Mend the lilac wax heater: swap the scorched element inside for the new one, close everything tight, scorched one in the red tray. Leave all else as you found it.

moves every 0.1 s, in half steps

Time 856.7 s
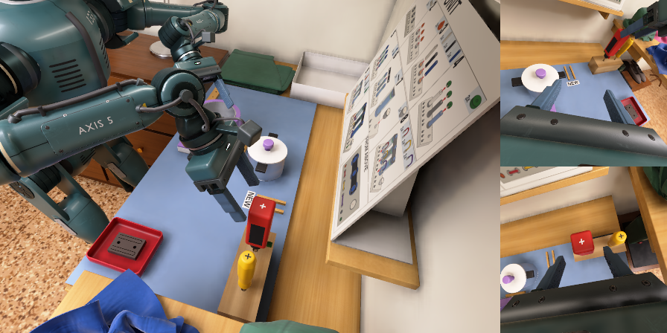C546 R507603330548587486472500404072e415564302 L488605399551552432425488435080e479592507

L474484445491524476500
L473484443491524476500
L474486447491524477500
L485490469494514485500
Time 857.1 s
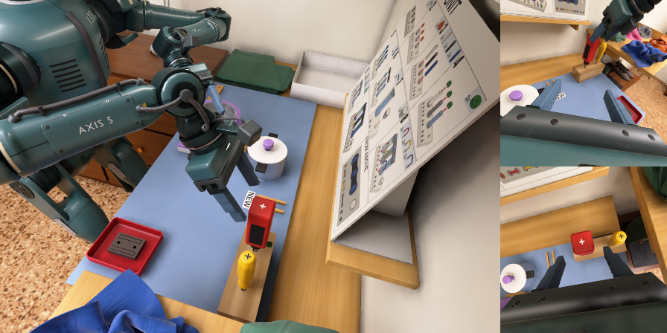C546 R507603330548587486472500404072e415564302 L483602388547540421415498448080e481595500

L495496491e502500499
Le501496504
hold
R502506499
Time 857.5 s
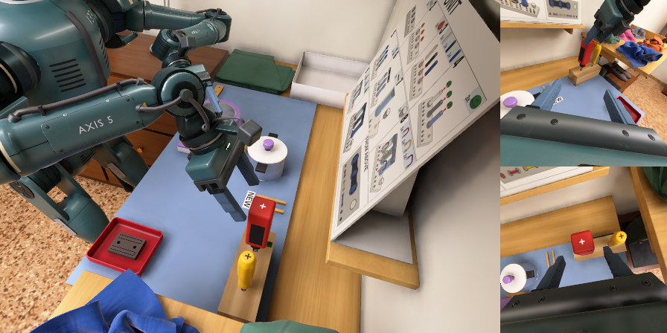C546 R507603330548587486472500404072e416564302 L481602385545536418413500452080e481595500

R517528493
R530552489
R532558489
R528552490
